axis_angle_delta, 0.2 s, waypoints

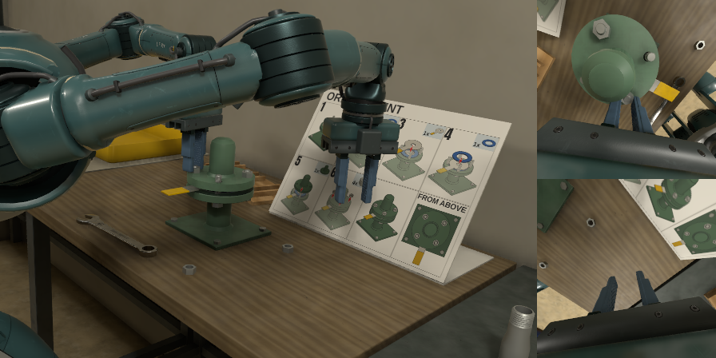R 547 -162 146, 1 0 -100, 98 -19 1, 34. L 364 115 129, 0 -1 -100, -83 -55 1, 18. Base. Camera 53 -893 412, 41 87 -28, 91 -40 8

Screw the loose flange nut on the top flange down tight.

right position: 0.0 0.0 0.0
left position: 0.3 0.1 0.0; rotation: 0.00 -0.02 -1.00 25.0; gripper: 2.7
base: 0.0 0.0 0.0
